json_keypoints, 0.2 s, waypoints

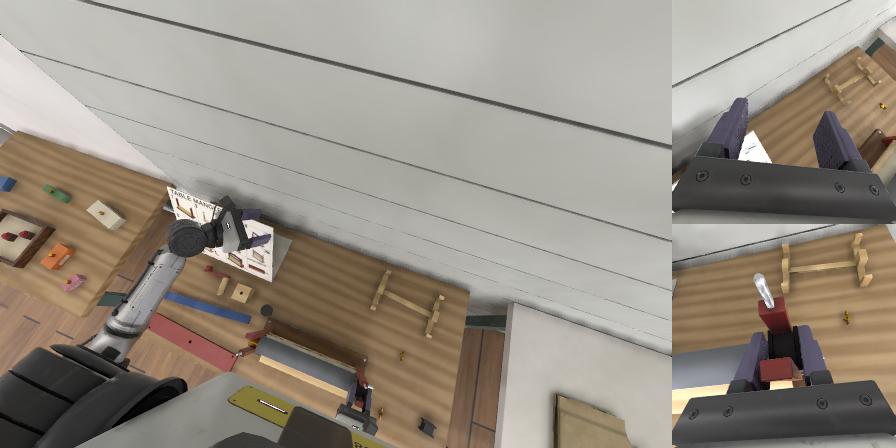R 56 -109 224, 85 1 -53, 1 -100 0, 31. L 357 292 392, 60 -61 -52, -71 -70 0, 70. Base. Camera 212 19 1002, 34 13 -93, 35 -94 0
{"right": {"points": [-45.3, -109.7, 287.5, 56.0, -83.5, 223.5, 56.4, -134.5, 223.5]}, "left": {"points": [285.2, 364.8, 454.6, 325.2, 260.5, 391.8, 388.8, 323.7, 391.5]}, "base": [0.0, 0.0, 0.000]}

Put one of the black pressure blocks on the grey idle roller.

{"right": {"points": [-44.8, -110.5, 286.8, 56.3, -72.9, 222.4, 56.9, -146.9, 222.7]}, "left": {"points": [285.3, 364.5, 454.6, 325.4, 260.2, 391.8, 389.0, 323.4, 391.5]}, "base": [0.0, -0.1, 0.000]}
